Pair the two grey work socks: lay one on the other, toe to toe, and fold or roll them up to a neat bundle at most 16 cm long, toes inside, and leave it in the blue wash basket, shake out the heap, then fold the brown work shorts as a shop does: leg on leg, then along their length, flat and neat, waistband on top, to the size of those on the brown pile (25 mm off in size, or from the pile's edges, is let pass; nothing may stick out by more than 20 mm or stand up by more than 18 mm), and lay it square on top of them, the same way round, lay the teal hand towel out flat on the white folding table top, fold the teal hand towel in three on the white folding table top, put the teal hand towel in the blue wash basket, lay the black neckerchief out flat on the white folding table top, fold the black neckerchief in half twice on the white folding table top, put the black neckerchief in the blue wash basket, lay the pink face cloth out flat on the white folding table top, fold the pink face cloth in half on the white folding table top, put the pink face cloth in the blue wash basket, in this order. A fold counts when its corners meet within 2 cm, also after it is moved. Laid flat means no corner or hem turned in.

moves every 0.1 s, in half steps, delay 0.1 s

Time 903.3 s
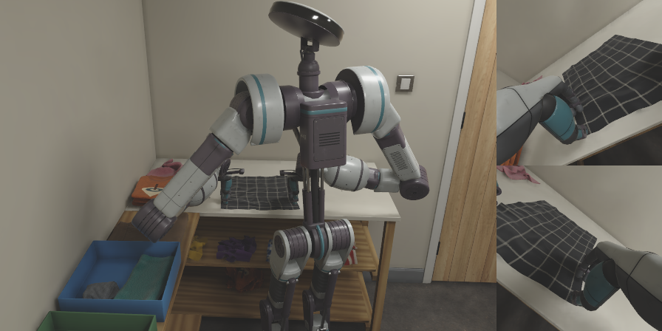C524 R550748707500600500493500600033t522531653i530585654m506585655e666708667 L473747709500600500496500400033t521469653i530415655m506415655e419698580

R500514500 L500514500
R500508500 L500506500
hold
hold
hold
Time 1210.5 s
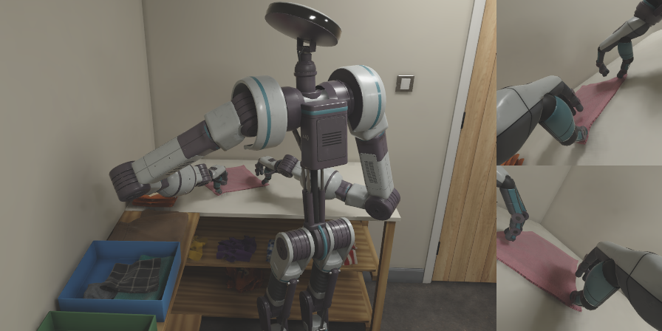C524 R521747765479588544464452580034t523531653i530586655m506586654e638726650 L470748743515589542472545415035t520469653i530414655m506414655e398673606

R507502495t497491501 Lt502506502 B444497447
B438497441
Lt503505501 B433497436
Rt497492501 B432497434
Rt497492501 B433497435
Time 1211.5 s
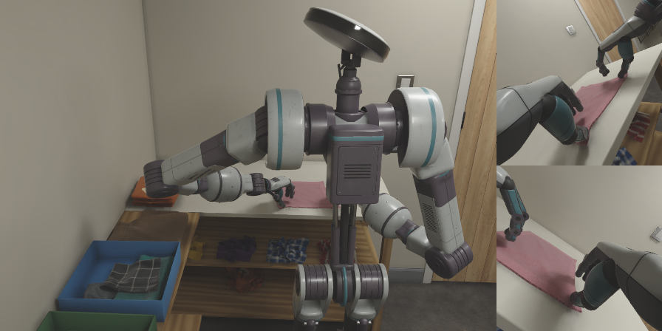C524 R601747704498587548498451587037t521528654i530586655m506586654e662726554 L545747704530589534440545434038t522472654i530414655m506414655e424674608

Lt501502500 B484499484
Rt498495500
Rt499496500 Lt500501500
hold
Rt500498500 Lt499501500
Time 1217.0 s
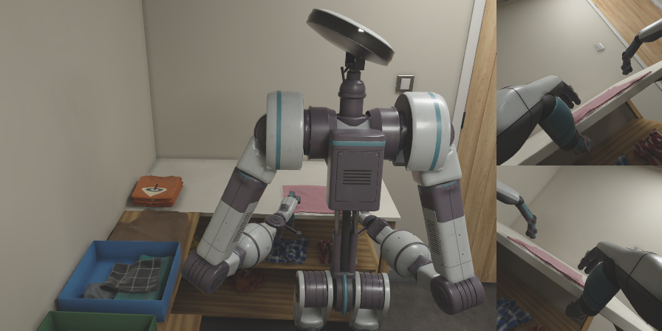C524 R605754685482565574485424563085t521506653i530611655m506611655e650726520 L549753689528565571476576440085t521495653i530390655m506390655e462720541

hold
hold
hold
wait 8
R500502502 L500504500
R500506502 L500506500
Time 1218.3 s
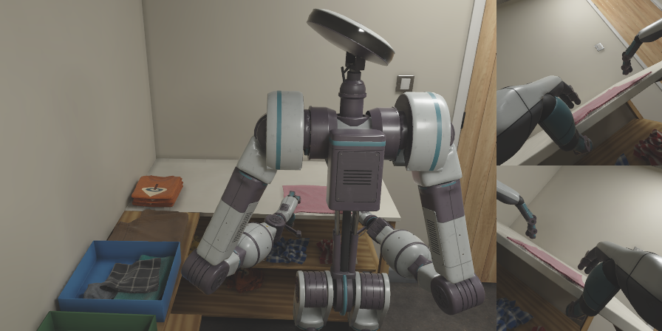C524 R605754685482565574485424563085t521506653i530611655m506611655e650726520 L549754689528565571476576440085t521495653i530390655m506390655e462720541

R500510502 L500510500
R500514502502498500500 L500514500500500498500
R502516504 L500516498
R501518506 L500518498
R499518506 L500518500
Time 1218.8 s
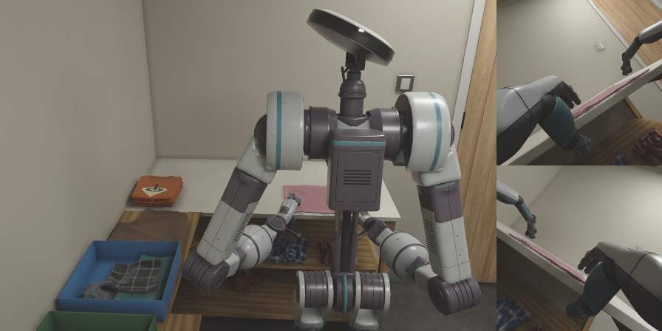C524 R606757686481564575484423562085t521506653i530611655m506611655e647727521 L549757689529564571476577440085t521495653i530390655m506390655e462719542

R500516504 L500516500
R500512502 L500512500
R500508502 L500510500
R500504500
hold
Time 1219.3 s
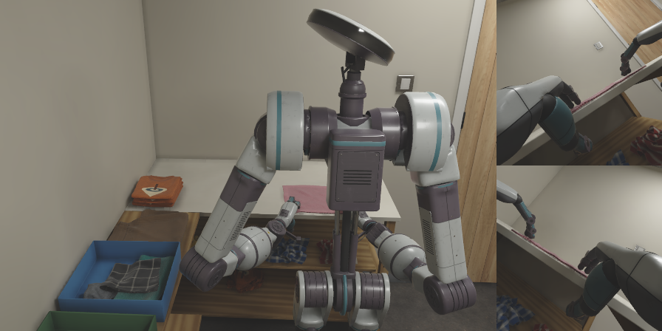C524 R605760687481564575484423562085t521506653i530611655m506611655e645727522 L549760689529564571476576440085t521495653i530390655m506390655e460719545

hold
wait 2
R500502500 L500502500
R500504500 L500504500
R500504500 L500504500
R500504500 L500504500
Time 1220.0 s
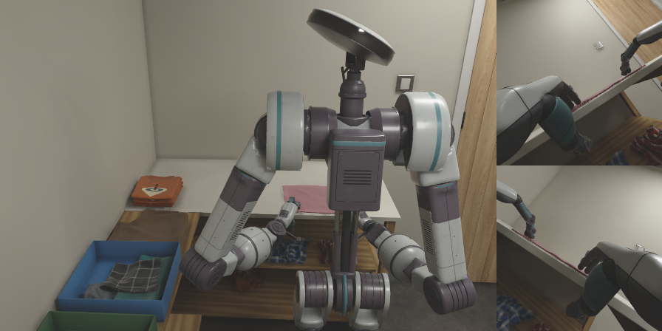C524 R605761687481564574484423562085t521506653i530611655m506611655e644727522 L549761689529564571476576440085t521495653i530390655m506390655e460719545

R500504500
R500506500 L500504500
R500506500 L502504500
L502506500
R500504500i500499500 L500504500
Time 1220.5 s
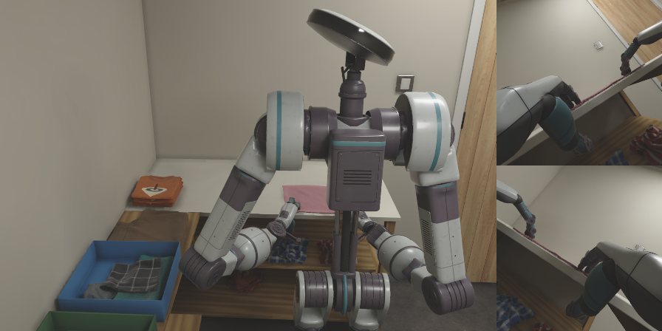C524 R605761687481564575484423562086t521506653i530612655m506612655e643727522 L549762689529564571476577440085t521495653i530389655m506389655e460719546

Rm500499500
Ri500498500 L500502500
Rm500498500 Li500500499
Ri500497500
L500502500
Rm500497500 L500504500i500501500
R500504502i500497500
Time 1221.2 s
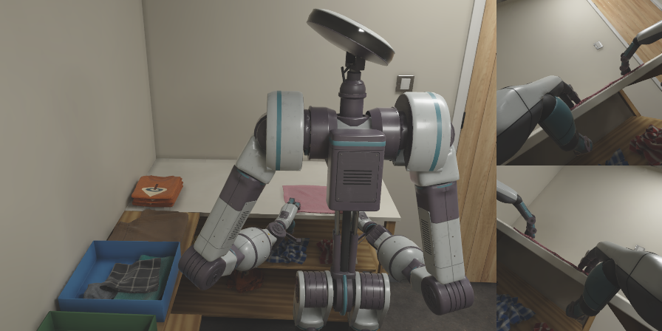C524 R605762687481564575484423562086t521506653i530612654m506612654e643727522 L549762689529564571476577440087t521495653i530388654m506388655e459719546

L500504500m500502500
R500504498i500497500 Li500502501
R500504496m499497500 L500504498
R499504492i500496500 L501504494m500503500
R499502490 L499504492i500503500
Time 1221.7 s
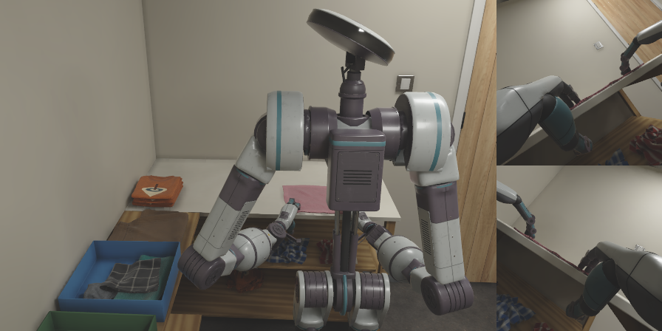C524 R605762686481563575484423561086t521506653i530612654m505612654e642727521 L549762688529564571476577440088t521495653i530387655m506387655e459718546

R499502486m500496500 L499504488m500504499
R499504486i500496501 L499504488i499504500
R499504484i500496501 L499504486m500505500
R497502484m501496500 L499502488i500505500
R497502484 L499502488
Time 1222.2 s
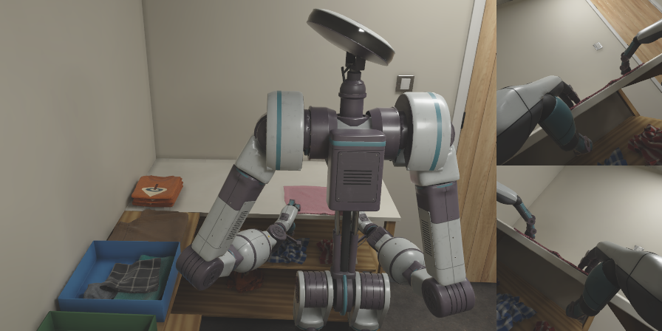C524 R605762682481564575484423562086t521506653i530612655m505611654e642726517 L549762685529564571476577440087t521495653i529388654m506388654e458717544

R499504484i500495500 L499504486i500505501m500505500
R499504486 L499504486i500505501
R499502486i500495500m500496500 L499504486
R499502486 L499504488m501505500
R499504486 L499504490
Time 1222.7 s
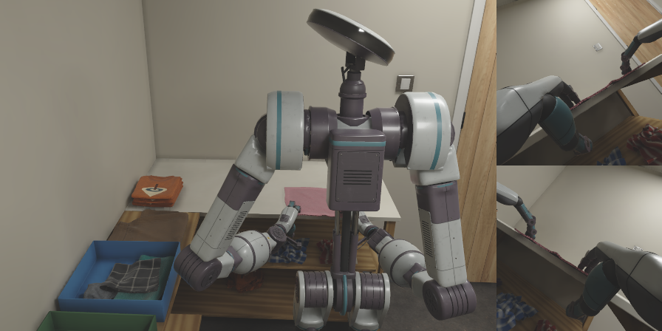C524 R605761678481563575484423562085t521506653i530610654m506611655e641726514 L548762681529564571476577440086t521495653i529389655m506389654e456716542

R499504490 L499504492i501505500
R501504494 L501506494
L500506496
hold
hold
hold
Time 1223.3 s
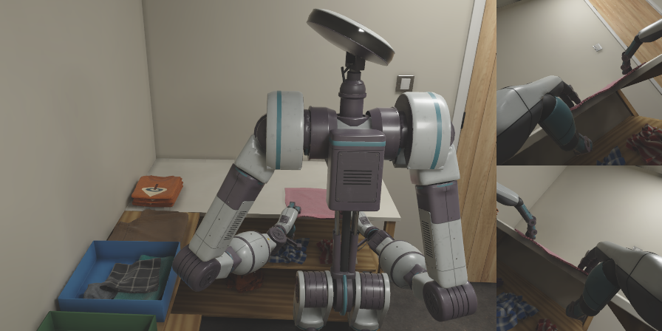C524 R605761677481563575484423561085t521506653i530610654m506611655e640725512 L548762680529564571476577441086t521495653i530390654m506389654e456716541

Lm499505500
R500498502498500498500 L502498502
R496488504496502498500 L506484505
R495480508 L505474508
R497474512 L503470512i499501500m500501500
R499480510i500502500m500502500 L501478510i499497500m500497500
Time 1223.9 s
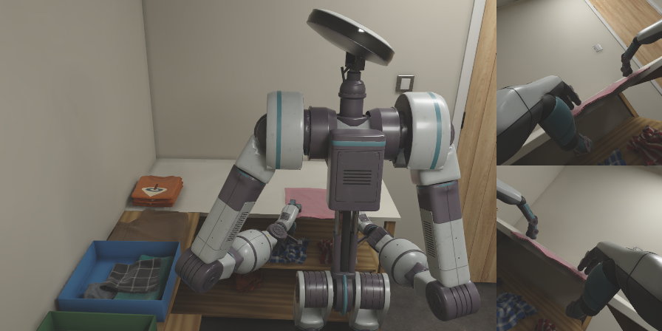C524 R604758678482565574484424563081t521506653i530607655m506608655e644725513 L549758682529564571476576440081t521495653i530393655m505394654e459717539

R499490506i500504500m500503500 Li500496500m500496500
R500500500 L500500502
hold
hold
hold
R499498506t500501500i500499500m500498500 L501498506t500498500i500501500m500502500
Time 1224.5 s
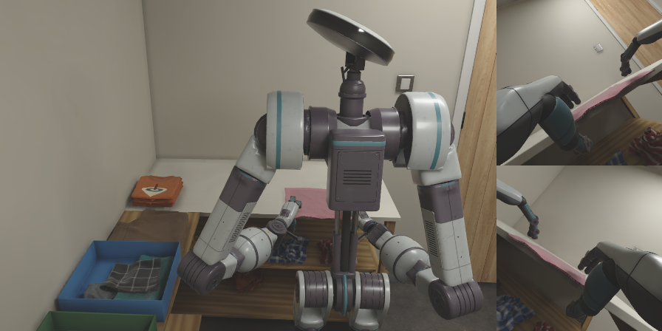C524 R604757679482565574484424563084t521506653i530610655m506610655e645725514 L549756683529564571476577440085t521495653i530390655m505390654e460718538

R499494514500498502500t500504500i500495500m500495500 L505496514t500495500i500504500m500505500
R498492518 L504494518
R498494518t500504500i500495500m500495500 L505494516500500502500t500495500i500505500m500505500
R499492516t500504500i500495500m500495500 L503492514t500496500i500505500m500505500e520510498
R499490512i500495500m500495500 L503492510t500496500i500505500m500505500e518508500
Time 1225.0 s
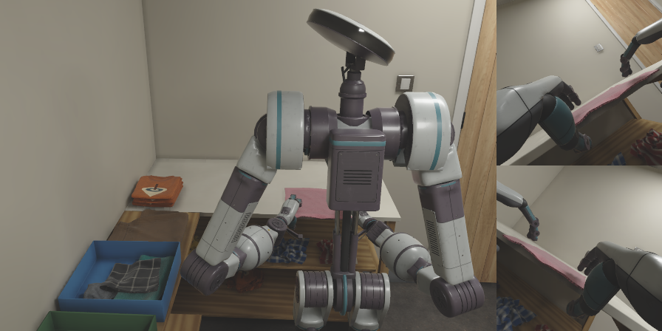C524 R604755683481565574484424563074t521510653i530605655m506604655e648725519 L550755686528564571476576440074t521490653i530395655m505396654e463720540

R499492508t500504500i500495500m500495500 L501492506t500496500i500505500m500505500e508504503
R499492506t500504500i500495500m500495500 L501492506t500496500i500505500m500505500
R500494502t500504500i500495500m500495500 L500494502t500496500i500505500m500505500
R500490500t500504500i500495500m500495500 L500490500t500496500i500505500m500505500
R500490498t500504500i500495500m500495500 L500490498t500496500i500505500m500505500
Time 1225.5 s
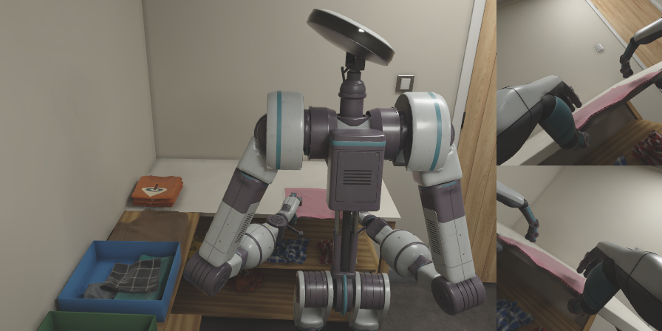C524 R604753684481565574484424563061t521515653i530597655m506596655e651725520 L550753688528564571476576440060t521484653i530403655m505404655e464720540

R500490498t500504500i500495500m500495500 L502490498t500496500i500505500m500505500
R500492498t500504500i500495500m500495500 L500492498t500496500i500505500m500505500
R500494498t500505500i500495500m500495500 L498494498t500496500i500505500m500505500
R500498496t500505500i500495500m500495500 L498498498t500496500i500505500m500505500
R500500496t500505500i500495500m500495500 L498500496t500495500i500506500m500505500
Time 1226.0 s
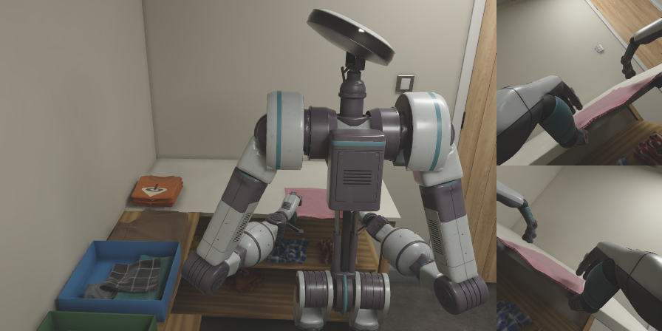C524 R604750684481565574484424563046t521522653i530589655m506588655e652725520 L550750687528564571476576440046t521478653i530411655m506412655e462719540

R501502494t500505500i500495500m500495500 Lt500495500i500506500m500505500
Rt500505500i500495500m500495500 L498500496t500495500i500506500m500505500
R500502496t500505500i500495500m500495500 L498502496t500495500i500506500m500505500
R502502496t500505500i500494500m500495500 L498502496t500495500i500506500m500505500
R503502494t500506500i500494500m500495500 L498502496t500495500i500506500m500505500
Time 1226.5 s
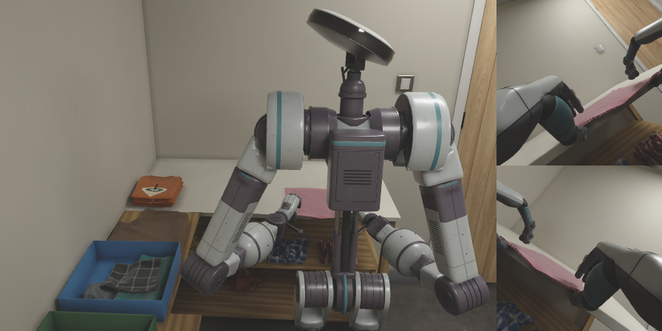C524 R604751683481565574484424563031t522529654i529581655m506581655e652725519 L550751686528564571476576440030t522471653i530420655m506420655e462719539

R501502494t500506500i500494500m500495500 L498502496t500495500i500506500m500505500
R500504496t500506500i500494500m500495500 L499504494t500495500i500506500m500505500
R500504496t500506500i500494500m500495500 Lt500495500i500506500m500505500
R502504496t500506500i500494500m500495500 L498502496t500494500i500506500m500505500
R501504494t500506500i500494500m500495500 L498504496t500494500i500506500m500505500
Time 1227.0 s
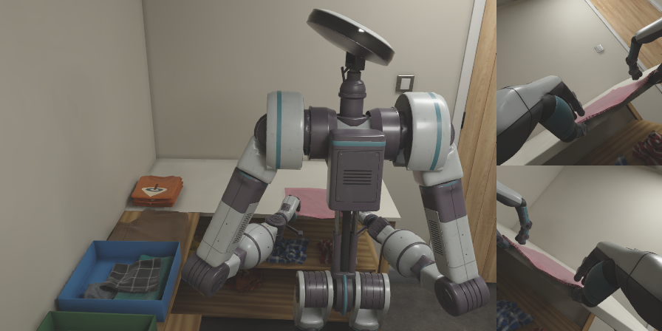C524 R604751682481565574484424563013t522538654i529571655m506573655e651724517 L550751685528564571476577440014t522463653i530429655m506428655e463719538

R501504494t500506500i500494500m500494500 Lt500494500i500507500m500506500
R500504496t499506500i500493500m500494500 L500504496t500494500i500507499m500506500
R502502498t499506500i500493499m500494500 Lt499494500i500506499m500506500
Rt500507500i500495499m500494500 Lt499494500m500506500
Rt500509499i500497499 Lt500492498i500506498m501504498
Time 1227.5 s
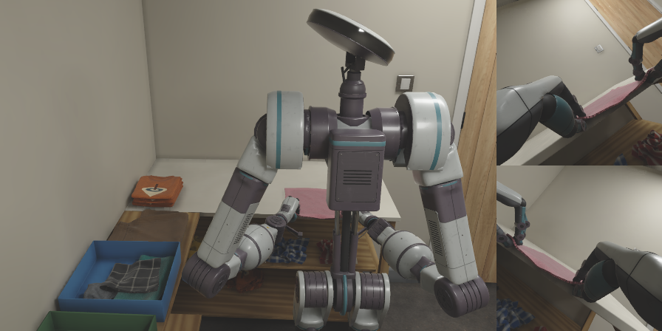C524 R604752680481565574484424563001t521544655i530566656m506564655e651724516 L550752684528564571476577440002t522457654i530436655m505434656e463719537

Rt501512496i500490496m500496498 Lt502478492i499514494m501509495
Rt502525491i499482493m500492495 Lt503466487i498521491m501513493
Rt503536485i498475489m501488493 Lt504462484i498523489m501515492
Rt504540483i498474488m501489494 Lm502514493
Rt504539483
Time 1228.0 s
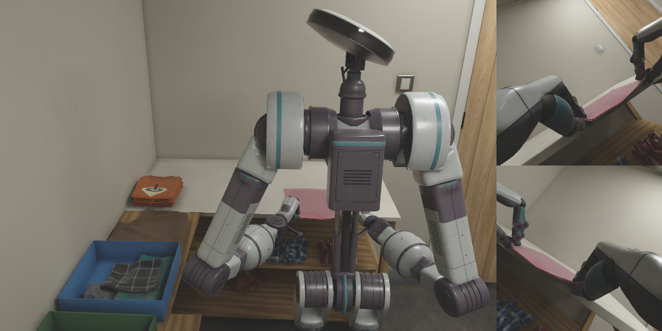C524 R604752681481564574484423562000t522546654i531565656m506560654e650724516 L549752684528564571476577440000t522455654i531439655m504436655e463719537

R500504500500500498500
Ri497473488 L500500500i498523489
hold
L500500500
hold
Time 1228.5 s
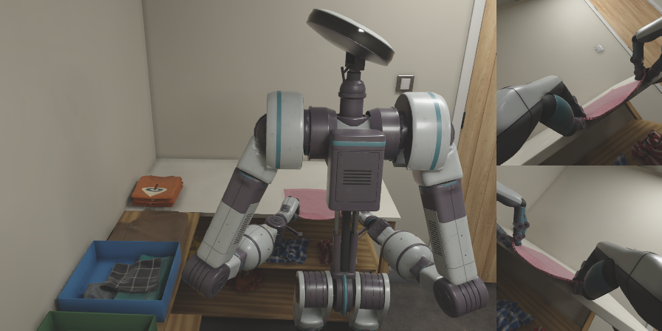C524 R604751680481564574484423562000t522547654i531565656m505559653e650724516 L549752684528564571475577440000t522455654i530438655m508435656e463719536

hold
R501498494498500500500 L500494496498500500500
R501490488 L499486490
R500480480496500500500 L500476480496500500500
R498468476494498497500 L498470474496502502500
R497462468492498497500 L497464468494502501500
R497460462492498497500 L497462464494504501500
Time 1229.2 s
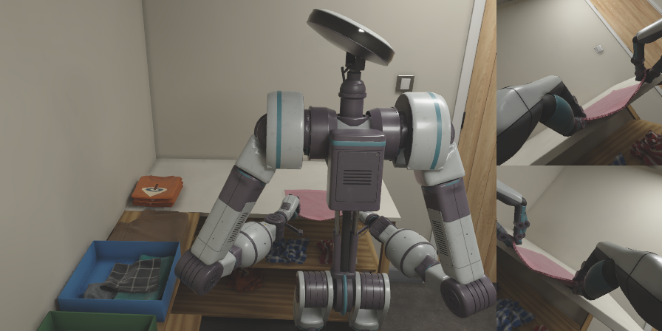C524 R604747676481567572483426564000t522547654i530565656m505559653e660721514 L549747680528566569474575439000t522455654i530438655m508436656e452714538

R498460458494498499500 L498460460494504503500e426452524
R498460460494496499500 L498460458492502503500e430452524
R498460460490496497500 L498460458490502503500e435452526
R498462460488496497500 L500464458488504503500e437450529
R498462458486498497500e580458509 L500462460488504505500e439448535
